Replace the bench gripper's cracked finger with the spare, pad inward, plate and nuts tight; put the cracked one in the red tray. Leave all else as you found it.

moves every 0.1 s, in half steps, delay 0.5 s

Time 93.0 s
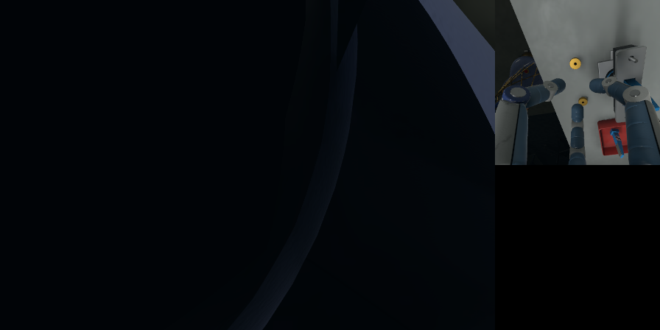C539 R457593328500600500550500587038t500473646i524514646m477513646e492505258

hold
hold
hold
R497516503
R497532505
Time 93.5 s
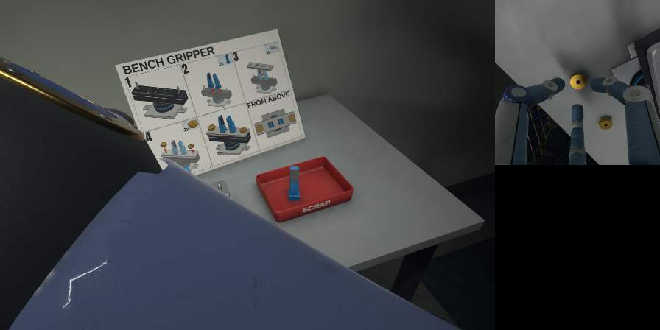C539 R457611327501600500568499573040t500472647i524514646m476514646e485514259

R497536503
R500528500
R500516500
hold
hold
Rt500503500i498499500m502499500
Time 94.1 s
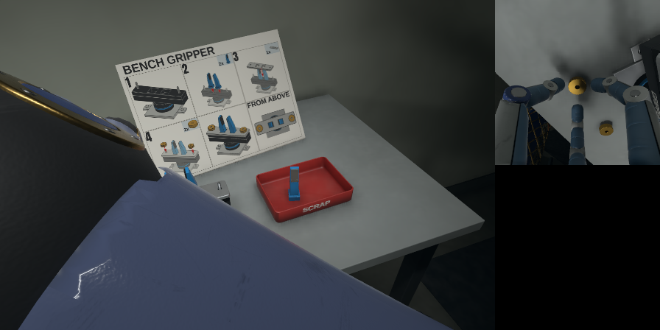C539 R456616328500600500568499574040t500472647i524514646m476514646e484517260

Rt500509500i494496500m507496500
Rt500512500i491494500m510494500
Rt500506500i490494500m510494500
Rt500505500i496498500m504497500
Rt500504498i497499498m504498498
Rt500510495i491495494m510494494
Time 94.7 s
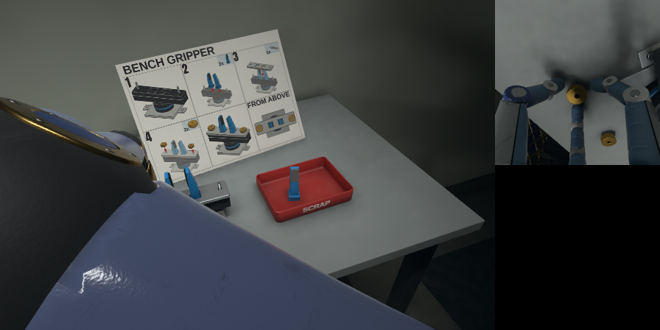C539 R456618328500600501568499574038t500474647i523514646m476514646e484518261

Rt500515493i484491491m517490490
R502500501t500515492i483490490m518489489
Rt500514493i483490491
hold
hold
